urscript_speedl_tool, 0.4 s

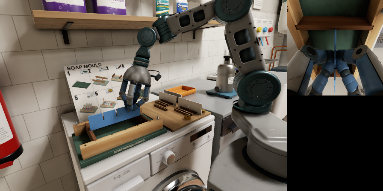R -63 216 551, -29 94 -17, -19 -24 -95, 2, tips 0 -11 156, 11 0 156, 0 11 157, -11 0 157. Base. Camera 327, -2 30 95, 100 7 0

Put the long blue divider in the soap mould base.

speedl(in_tool([0.002, -0.006, 0.005, 0.00, 0.00, 0.00]), a=5)
rq_move(255)
set_thumb([0.000, -0.003, 0.002])
set_index([0.000, 0.000, 0.000])
set_middle([0.000, 0.000, 0.000])
set_ring([0.000, 0.000, 0.000])
set_base([0.000, 0.000, 0.000])
